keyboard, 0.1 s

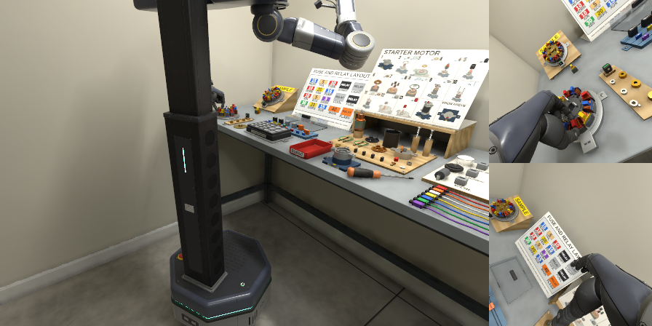R 414 30 1289, 0 100 0, 50 0 87, 96, tips 15 -12 123, 21 106 124, 4 106 125, -13 107 122, -28 104 102. L -152 349 1584, 5 100 4, -80 7 -60, 8, tips 15 -31 124, 15 -63 126, 6 -44 67, -10 -42 60, -21 -39 54. Base. Camera 1267, 0 40 91, 100 1 0

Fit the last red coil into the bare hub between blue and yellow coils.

L> d1 r9 w3 q2 x1 middle 0 0 3 ring 0 1 2
